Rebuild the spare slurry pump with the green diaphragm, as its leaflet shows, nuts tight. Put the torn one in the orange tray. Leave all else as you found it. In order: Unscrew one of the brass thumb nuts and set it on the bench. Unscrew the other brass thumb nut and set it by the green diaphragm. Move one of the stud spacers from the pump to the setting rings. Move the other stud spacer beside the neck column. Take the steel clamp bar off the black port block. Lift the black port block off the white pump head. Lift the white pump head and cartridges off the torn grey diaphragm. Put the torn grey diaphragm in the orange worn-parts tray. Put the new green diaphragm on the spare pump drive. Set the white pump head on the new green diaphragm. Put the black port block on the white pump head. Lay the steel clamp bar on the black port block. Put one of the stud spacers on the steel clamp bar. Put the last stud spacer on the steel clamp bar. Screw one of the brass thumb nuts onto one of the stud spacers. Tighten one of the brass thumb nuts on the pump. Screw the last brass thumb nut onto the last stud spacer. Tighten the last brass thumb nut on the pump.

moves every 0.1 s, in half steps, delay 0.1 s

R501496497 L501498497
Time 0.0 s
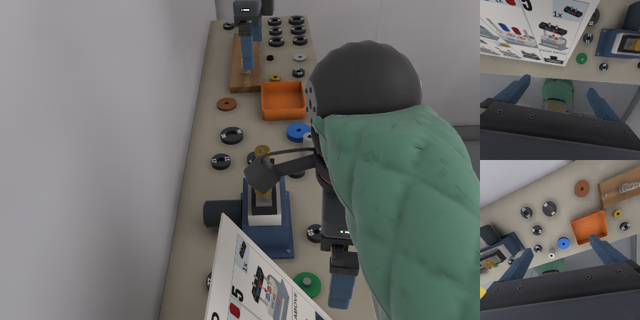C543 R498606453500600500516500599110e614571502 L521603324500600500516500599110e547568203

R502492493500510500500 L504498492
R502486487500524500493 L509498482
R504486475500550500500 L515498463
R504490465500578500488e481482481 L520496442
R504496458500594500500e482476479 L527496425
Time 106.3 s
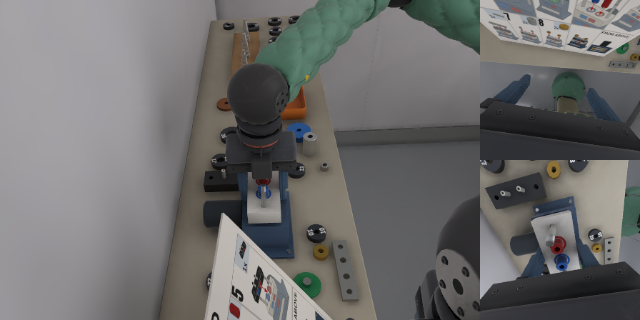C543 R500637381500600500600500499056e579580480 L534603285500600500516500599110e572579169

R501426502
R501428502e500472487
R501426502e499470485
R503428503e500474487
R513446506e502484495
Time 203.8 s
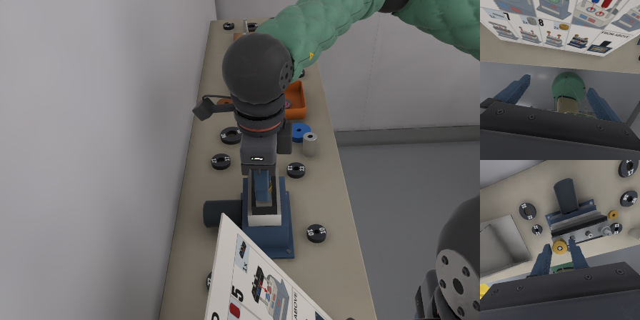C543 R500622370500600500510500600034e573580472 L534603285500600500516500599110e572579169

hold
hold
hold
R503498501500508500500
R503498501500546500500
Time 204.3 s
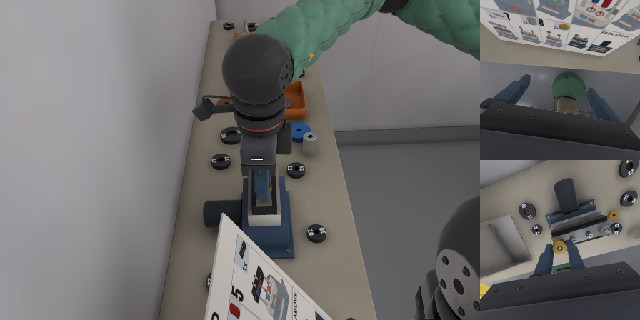C543 R500622370500600500510500599026e573580472 L534603285500600500516500599110e572579169

R503498501500588500500e499482492
R503498501500608500500
R503498503500610500500e501480491
R503498503500612500500
R503498503500612500500e503476490
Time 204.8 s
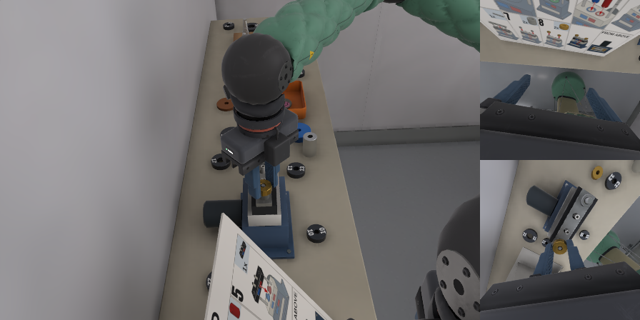C543 R500622370500600500575500566026e574575472 L534603284500600500516500599110e572579169

R503498501500610500500
R503498501500608500500e502474487
R503498501500610500500
R503498503500612500500
R503498503500612500500e503472484
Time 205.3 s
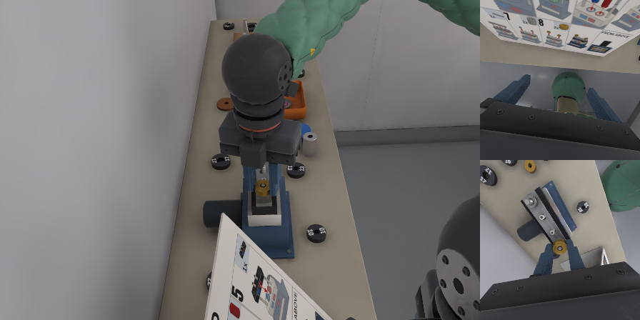C543 R500622370500600500591500458026e577567471 L534603285500600500516500599110e572579169

R503498503500612500500
R503498503500610500500
R503498503500612500500e502470480
R503498501500612500500
R503498501500612500500e503466478
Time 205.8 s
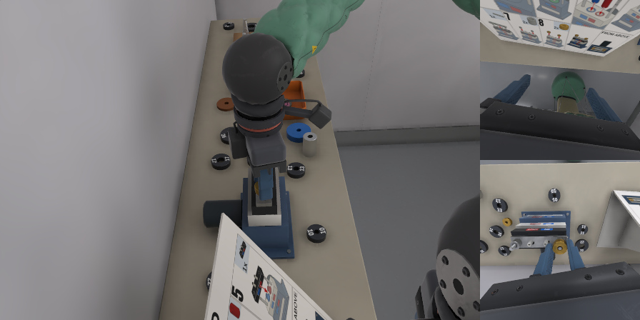C543 R500622370500600500509500400026e580557468 L534603285500600500516500599110e572579169

R503498501499612498500
R503498501499612498500e503464473
R503498501500610500500
R503498501500612500500
R503498501500610500500e505462466
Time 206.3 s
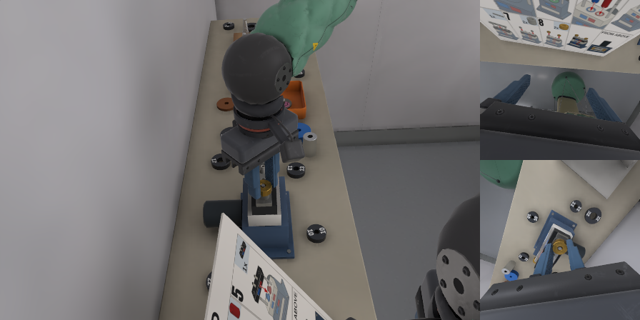C543 R500622370500600500418500443026e584546463 L534603285500600500516500599110e572579169

R503498501502610499500
R503498501502610499500
R503498501500604500510
R503498501500564500507
R503498501500522500500
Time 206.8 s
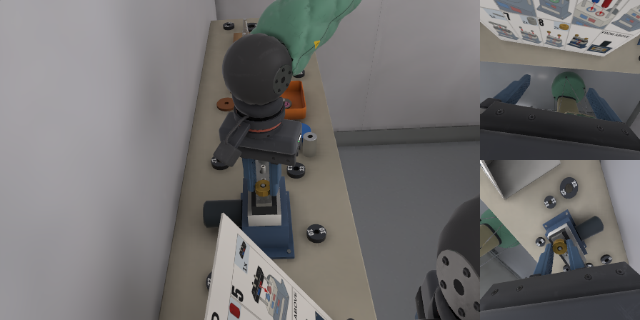C543 R500622370500600500407500536034e589534455 L534603284500600500516500599110e572579169

hold
hold
hold
hold
hold
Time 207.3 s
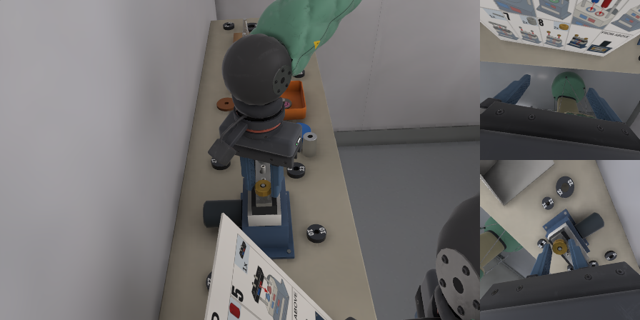C543 R500622370500600500408500540033e589533454 L534603285500600500516500599110e572579169

hold
hold
R503496503500454500500e481526507
R503496503500406500500
R501498504500390500500
R501500502500390500500e470554523
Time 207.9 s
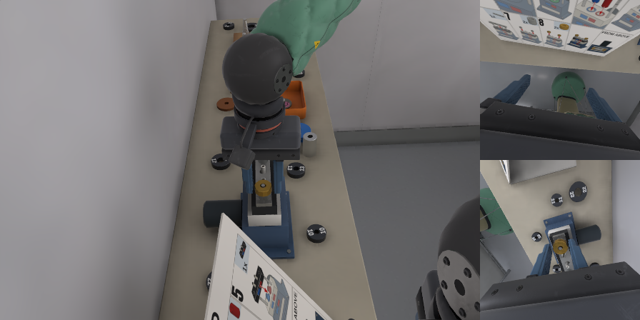C543 R500622370500600500400500496033e588537457 L534603284500600500516500599110e572579169

R503498501500390500500
R504496501500390500500
R504498501498390501500e474552518
R503498501498392501500
R503498501500390500500
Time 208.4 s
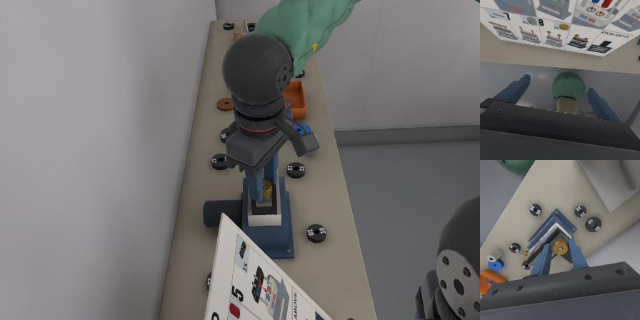C543 R500622370500600500453500412033e583549465 L534603284500600500516500599110e572579169

R501498502500390500500e477544506
R503498501500388500500
R503496501500388500500
R503498501500388500500e479544505
R503498501498390501500
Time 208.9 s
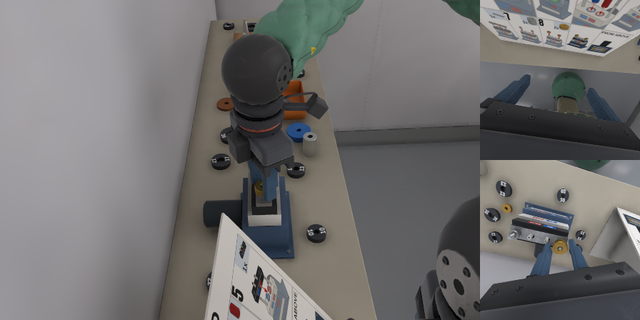C543 R500622370500600500553500415033e579560469 L534603284500600500516500599110e572579169

R503498501498390501500e482540504
R503498503500388500500
R503496501500392500500
R503498501500390500500e480536498
R503498501500390500500
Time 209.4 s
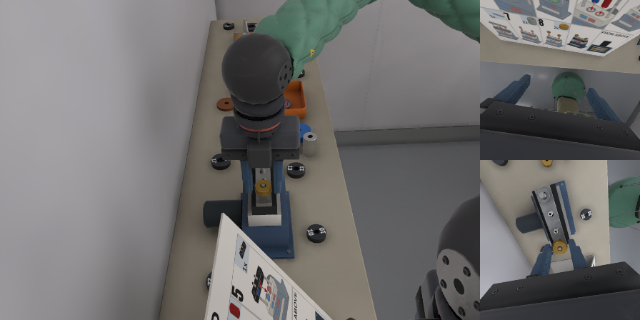C543 R500622370500600500600500503033e576570471 L534603284500600500516500599110e572579169

R504498501500388500500e482536498
R503498501500390500500
R503498501500390500500e487530498
R503498501500388500500
R503498501500398500500
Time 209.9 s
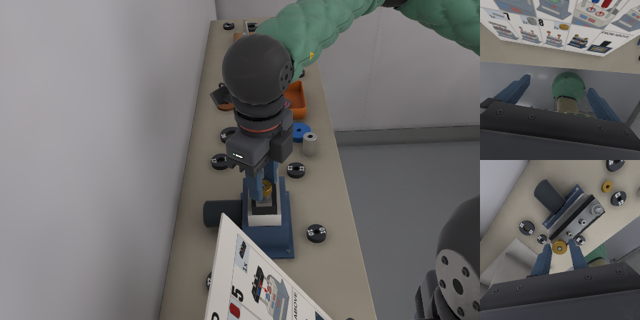C543 R500622370500600500547500588033e574577472 L534603285500600500516500599110e572579169

R501498502500434500500
hold
hold
R504496501500500500466
hold
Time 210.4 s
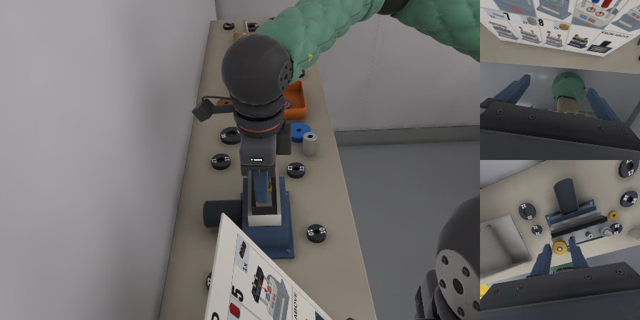C543 R500622370500600500510500600033e573581473 L534603285500600500516500599110e572579169

hold
hold
R501498504500508500500e496498495
R501498504500544500500e497490492
R501498504500584500500
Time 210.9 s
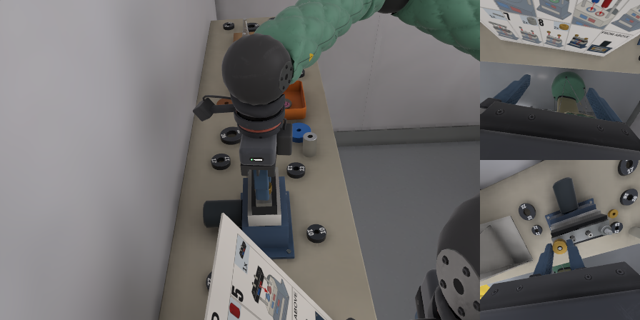C543 R500622370500600500515500599027e573580472 L534603284500600500516500599110e572579169

R503498503500604500500e499486492
R503498503500604500500
R503498503500606500500e501478491
R503498503500604500500
R503498503500604500500e502476489
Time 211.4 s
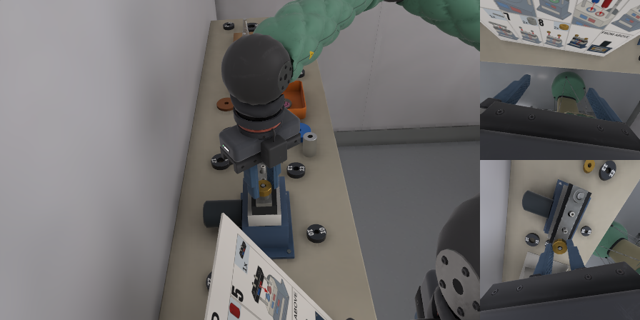C543 R500622370500600500585500553027e575574472 L534603284500600500516500599110e572579169

R503498503500608500500
R503498503502606499500
R503498503502606499500e500476487
R503498503500608500500
R503498503500606500500e503472484
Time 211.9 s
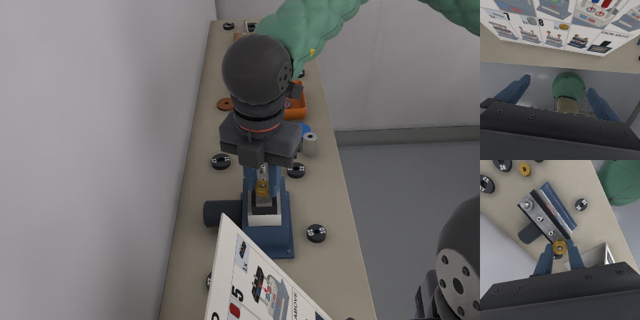C543 R500622370500600500586500450027e577567471 L534603285500600500516500599110e572579169

R503498503502604499500
R503498503502604499500
R503498503500604500500e502472482
R503498503500606500500
R503498503500606500500e503468480
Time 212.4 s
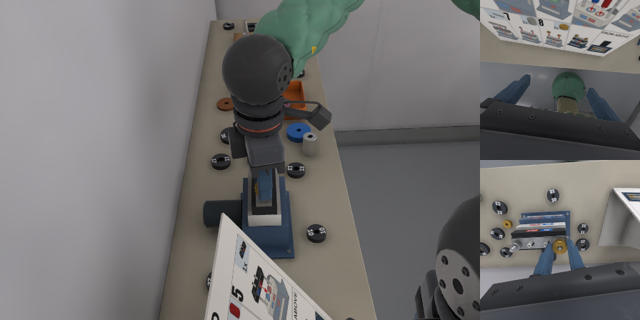C543 R500622370500600500506500400027e580558468 L534603285500600500516500599110e572579169

R503498503500606500500
R503498503500604500500
R503498503500606500500e503466473
R503498503500602500500
R503498501500606500500
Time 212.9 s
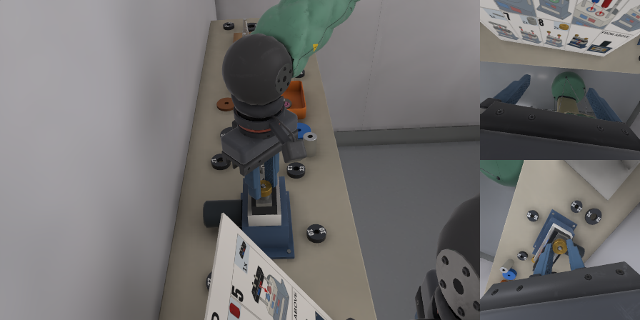C543 R500622370500600500420500440027e584547464 L534603285500600500516500599110e572579169

R503498501500608500500e505462466
R503498501500600500500
R503498501500562500500
hold
hold
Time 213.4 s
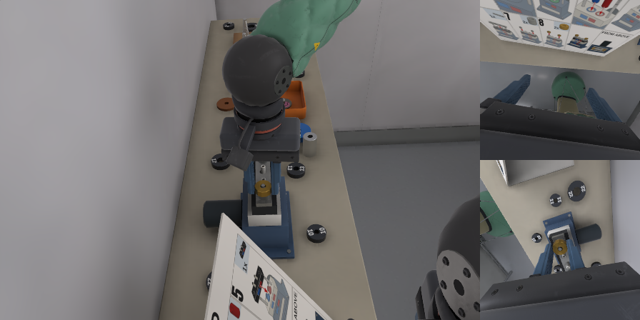C543 R500622370500600500401500510027e587537458 L534603284500600500516500599110e572579169

hold
R503498503500532500500
R503498503500558500500
R503496501500542500500e496486478
hold
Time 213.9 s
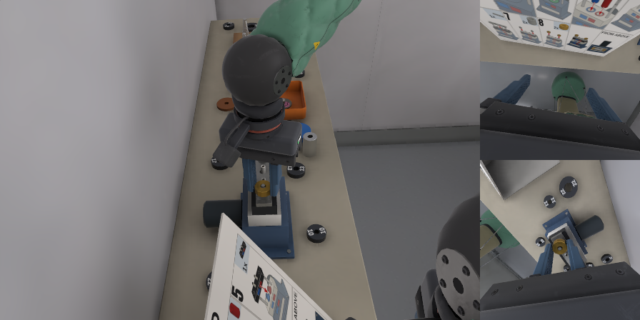C543 R500622370500600500407500536027e588535456 L534603285500600500516500599110e572579169

hold
hold
R503496501498502501515
hold
hold
R503498501
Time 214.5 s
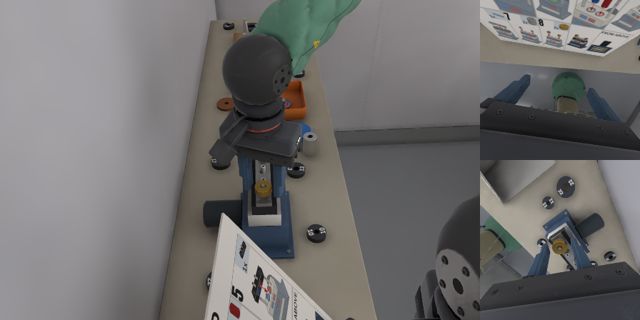C543 R500622370500600500408500539042e589533455 L534603285500600500516500599110e572579169

hold
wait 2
R503484503500498500500
R506466504500494500500
R512440511500478500500
R519424519500456500500
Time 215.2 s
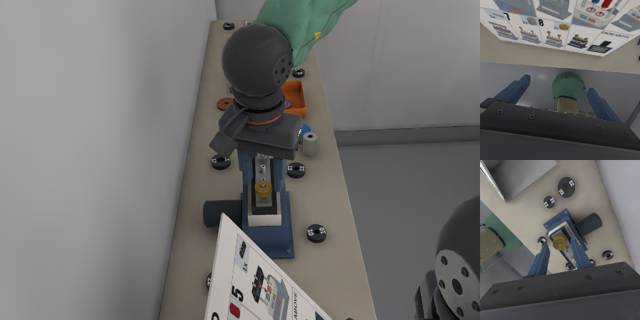C543 R501618371500600500406500535042e590533456 L534603285500600500516500599110e572579169

R530428532500428500500
R538448542500406500500e517532553
R542470547500398500500e514542559
R541484545500396500500e510548558
R536498542500396500500e504552554
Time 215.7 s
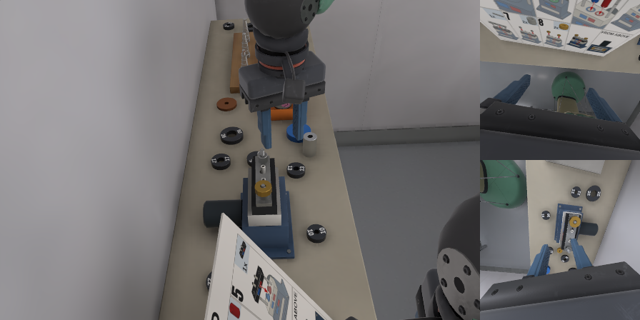C543 R508604379500600500405500467042e598537469 L534603285500600500516500599110e572579169

R531508540500392500500e501558551
R523514536500396500500e496558544
R515522537500394500500e493560541
R510528535500394500500e490558533
R506532534500394500500e489560529
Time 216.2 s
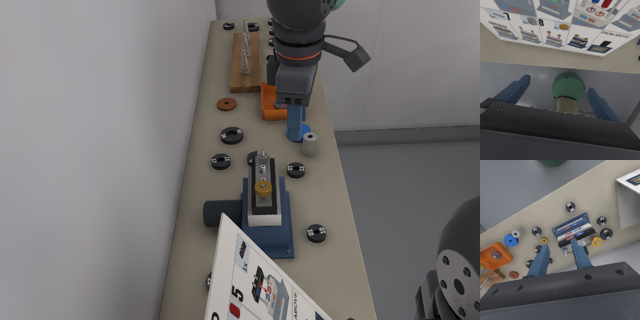C543 R515608390500600500486500401042e600551483 L534603284500600500516500599110e572579169

R503534533500394500500e488560526
R500536530500392500500e487558524
R495538529500394500500e486556520
R494542530500394500500e488556519
R493542528500396500500e489554517
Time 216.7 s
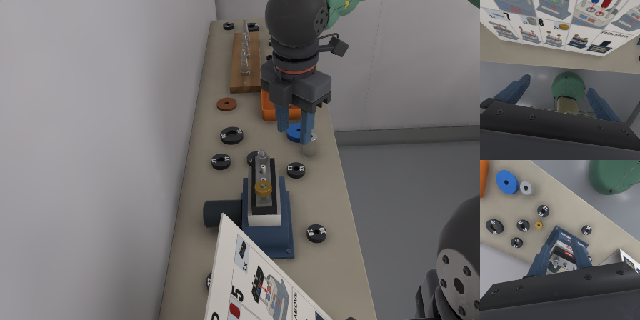C543 R515618398500600500576500435042e600566491 L534603285500600500516500599110e572579169

R490544527500394500500e486556514
R488544527500396500500e487550511
R488546527500394500500e489548510
R488546526500396500500e491546510
R486548526500394500500e490546508
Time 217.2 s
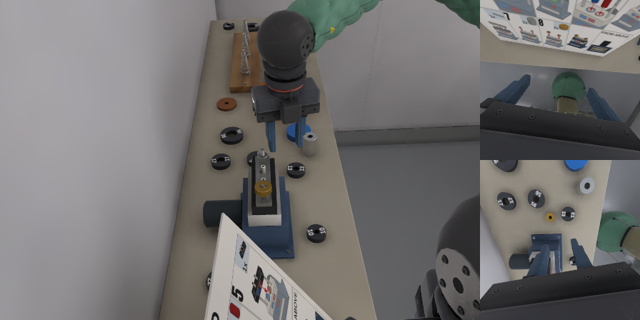C543 R511631406500600500596500529042e599579496 L534603285500600500516500599110e572579169

R485548524500396500500e489544506
R485550524500394500500e489546506
R485552524498396501500e491544505
R485554524498402501500e491542503
R490544519501430502500
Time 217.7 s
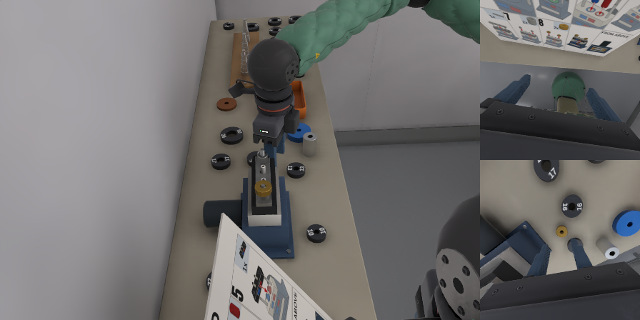C543 R507644412500600500537500593042e598590499 L534603285500600500516500599110e572579169

R497530510501460502500
R499514504500480500500
hold
R502496499
hold
hold
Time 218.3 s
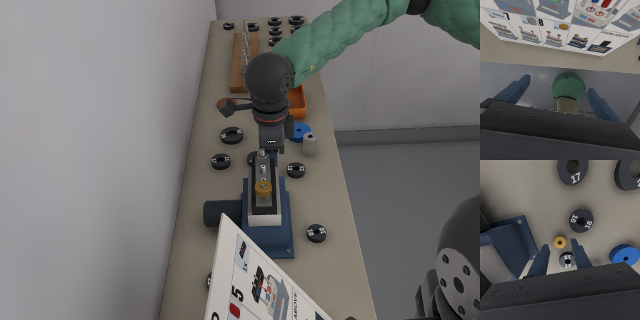C543 R505652414500600500501500600042e598595500 L534603285500600500516500599110e572579169

hold
R502510499
R502522499500502500500
R501524502
R501520502
R503512501
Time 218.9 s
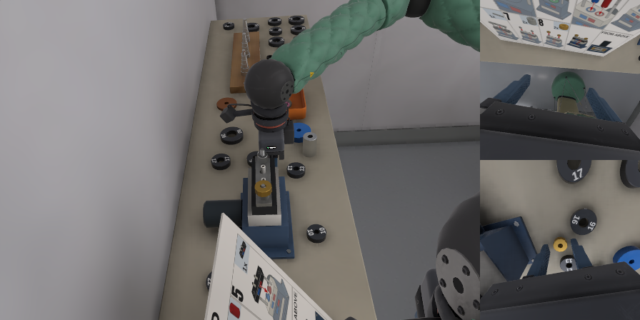C543 R505656414500600500502500600042e598597500 L534603285500600500516500599110e572579169

hold
hold
R502496499501500502460
R502498499500500500460
R503498501500500500460
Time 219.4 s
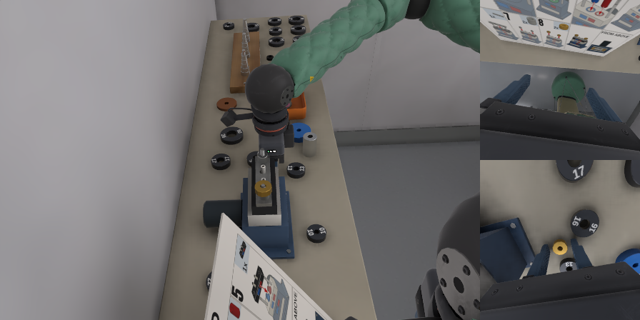C543 R505658414500600500502500600042e598598500 L534603285500600500516500599110e572579169

R503498501500500500465
hold
R502496499
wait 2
R503484501
R503468501
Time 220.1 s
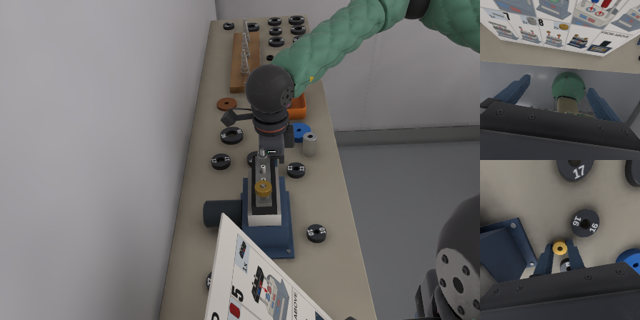C543 R505658414500600500502500600027e598598500 L534603285500600500516500599110e572579169

R508444497500496500500e498476494
R514422491500492500500e497466491
R524406483500486500500e497468491
R531404479500480500500e499468492
R535406473500476500500e496466489
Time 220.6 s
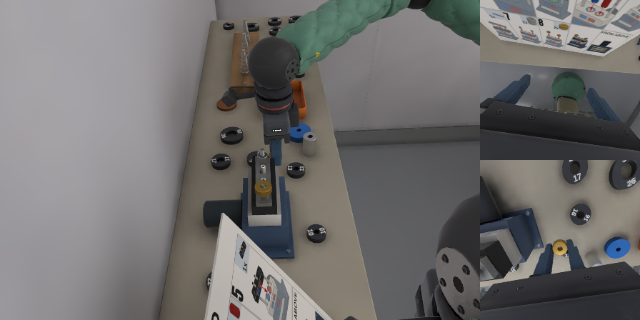C543 R508642412500600500495500600027e599591500 L534603285500600500516500599110e572579169

R537404466500472500500e493466486
R525414462500470500500e481468477
R506422458500468500500e467472467
R477440453499466498500e451476456
R452456449500466500500
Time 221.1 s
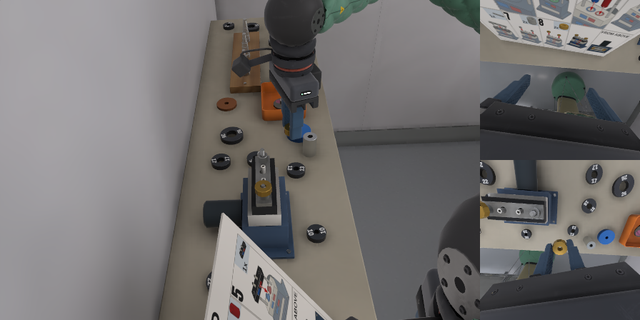C543 R514618403500600500469500595027e598581496 L534603285500600500516500599110e572580169

R439484454500470500500
R443504465500478500500
R464514481501488502500
R490518495
R503512501
